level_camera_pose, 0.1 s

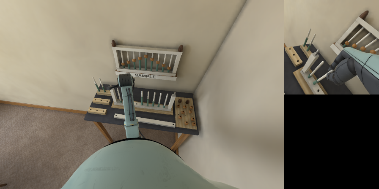R -135 665 560, -1 100 6, -21 -6 98, 0, tips 20 41 149, 22 65 151, 8 54 76, -13 52 68. Base. Head -9 53. Camera 1687, 0 79 61, 100 0 0
R466666390499600506479494598000t500500500i500500500m500500500r500500500 B500500500 E500500

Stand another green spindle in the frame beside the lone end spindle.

R466669390499600506479494598000t501511496i502489496m500499501
